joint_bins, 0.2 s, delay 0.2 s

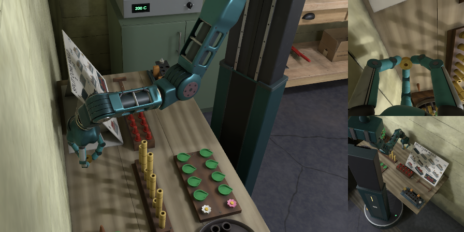R joints 11 22 77 -35 -79 -117, 525 -153 916, 0 0 -100, -28 96 0, 24, tips 0 -21 152, 18 10 152, -17 10 152. Torso joints 811. Base. Camera 910 544 1741, -57 -51 -64, -70 71 6

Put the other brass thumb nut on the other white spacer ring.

132 129 160 126 99 112 16 128 128 128 128 128 128 128 128 128 128 128 128 128
